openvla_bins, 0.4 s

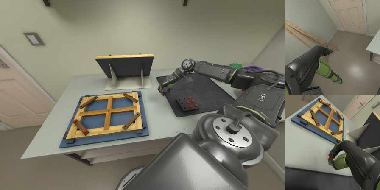R 150 -14 647, 1 71 71, -100 -2 4, 8, tips 16 36 124, 23 58 125, 6 60 125, -10 41 57, -21 41 52. L -524 191 -10, 0 70 71, 96 20 -20, 96, tips 15 12 123, 21 -106 124, 4 -106 125, -13 -107 122, -28 -104 102. Base. Head -38 45. Camera 550, 0 -71 -71

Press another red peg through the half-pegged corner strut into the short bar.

52 134 123 128 133 133 0 128 128 128 128 128 128 128 128 128 127 129 128 128 128 128 128 128 128 128 128 128 255 128 128 128 128 128 128 128 128 128 128 128 128 128 128 128 128 128 128 128 128
